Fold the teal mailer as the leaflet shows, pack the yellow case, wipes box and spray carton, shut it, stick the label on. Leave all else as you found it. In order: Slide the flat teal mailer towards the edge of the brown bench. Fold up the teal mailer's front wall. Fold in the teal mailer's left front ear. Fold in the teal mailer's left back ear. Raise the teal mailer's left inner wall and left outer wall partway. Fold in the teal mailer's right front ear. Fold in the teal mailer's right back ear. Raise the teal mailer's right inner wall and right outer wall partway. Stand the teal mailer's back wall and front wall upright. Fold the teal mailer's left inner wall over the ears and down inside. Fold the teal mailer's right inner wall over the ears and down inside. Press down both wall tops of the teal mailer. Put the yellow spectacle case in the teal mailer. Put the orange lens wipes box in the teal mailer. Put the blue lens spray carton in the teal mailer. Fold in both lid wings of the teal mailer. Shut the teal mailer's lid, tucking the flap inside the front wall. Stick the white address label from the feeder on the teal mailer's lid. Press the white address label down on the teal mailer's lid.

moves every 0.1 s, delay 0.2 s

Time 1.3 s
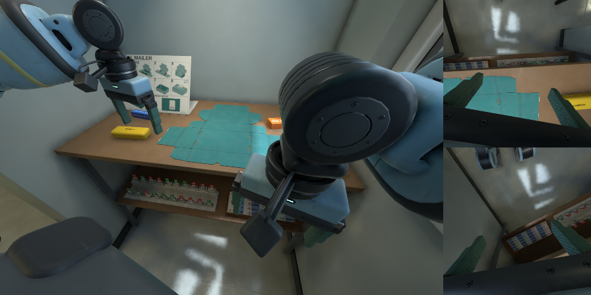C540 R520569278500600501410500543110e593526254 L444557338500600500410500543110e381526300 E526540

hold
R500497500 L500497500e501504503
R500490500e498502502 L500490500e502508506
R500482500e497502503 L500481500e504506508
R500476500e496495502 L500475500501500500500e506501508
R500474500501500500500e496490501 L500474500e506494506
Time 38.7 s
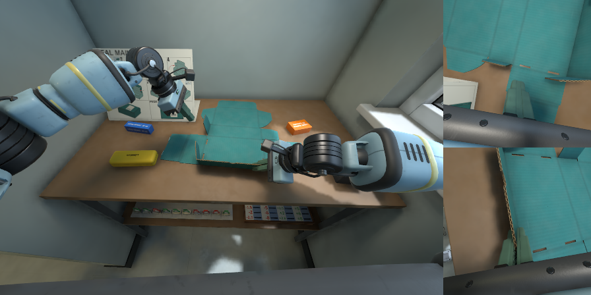C549 R527606320453579538509461592002e625555272 L470585358541590512492517402000e406545290 E498549

L464494493495501496500
L487498497
L500500500499500500500
hold
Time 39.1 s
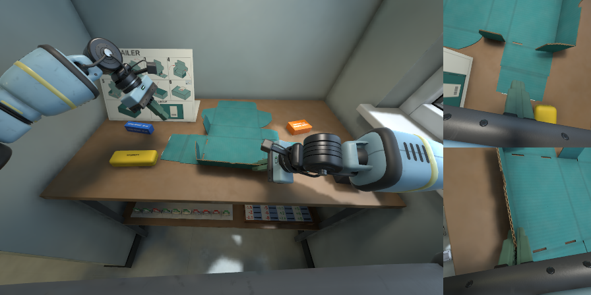C549 R527606320453579538509461592002e625555272 L451581355548588504491509401000e394546284 E498549

L499501501
R501498499500500500500 L490507502499500500500
R501496499500500502500 L480515505498501500500
R501494500501500505500 L474519506497501500500
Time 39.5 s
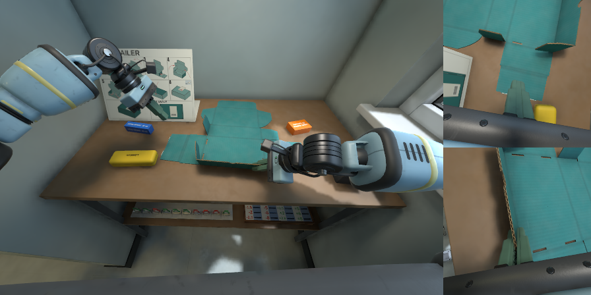C549 R527606320453579538509461592002e625555272 L451582355548588503491508401000e394546284 E498549

R501494500501500506500 L475520506496501500500
R502493500501500506500 L481524504497501499500
R502493500501500506500 L488529502
R502493500501500506500 L493531500500500498500
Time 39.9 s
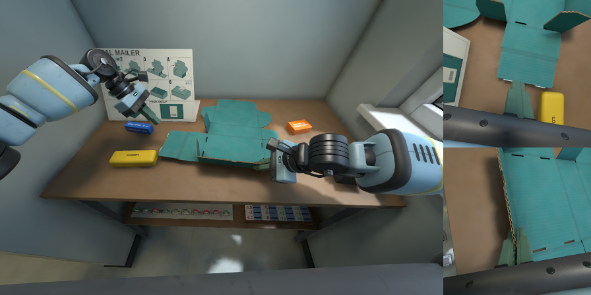C549 R527604320448576539511461591002e627555270 L441590358548588498490503401000e394549284 E498549

R502494500500500505500 L498531498500499498500
R501496500500500504500 L511521497
L524507497
L526488499500500500500
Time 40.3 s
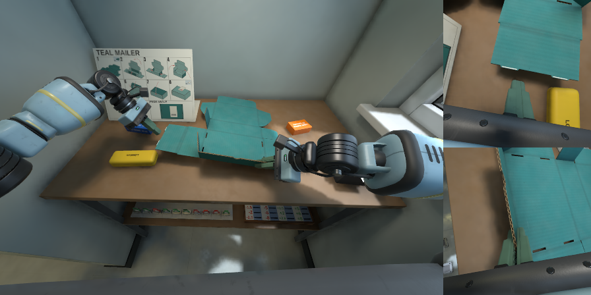C549 R528601320442572539514461591002e630555266 L439603357550586498490503401000e394555283 E498549

L520474500
L519468500500501501500e506482505
L523471499500501502500e509482507
L528475499500500503500e512485508
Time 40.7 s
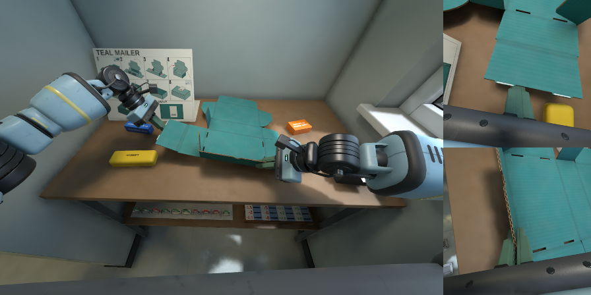C549 R529601320442572539514461591002e631555266 L448596357550586498490503401000e396554284 E498549

L532480498500500503500e514487508
L534485497500500504500
L536490497500500505500
L539495495500501504500
